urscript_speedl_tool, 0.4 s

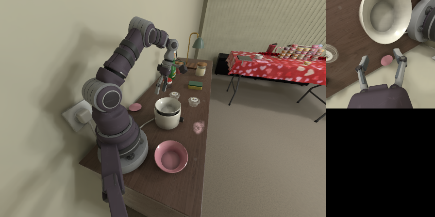R -11 265 450, -25 94 -24, -42 -32 -85, 60. Camera 396, 0 64 77, 100 0 0

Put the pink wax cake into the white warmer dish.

speedl(in_tool([-0.112, 0.039, 0.063, 0.44, -0.35, 0.29]), a=5)
rq_move(23)
